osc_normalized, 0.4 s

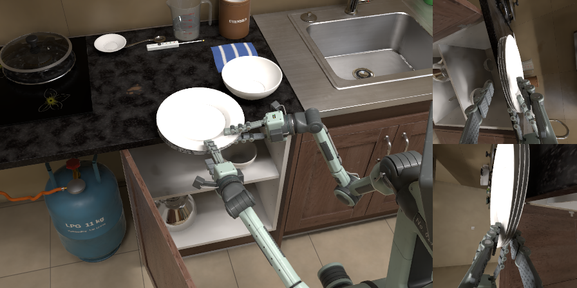R 468 -508 933, 95 -22 -24, -22 10 -97, 20. L 549 -445 935, 9 -97 -24, -3 -25 97, 55. Camera 760 478 1952, -17 -68 -72, -97 24 1

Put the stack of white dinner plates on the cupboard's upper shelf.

[0.000, -0.001, 0.000, 0.000, 0.000, 0.000, 0.98, -0.008, -0.117, -0.006, 0.000, 0.000, 0.000, 0.06]
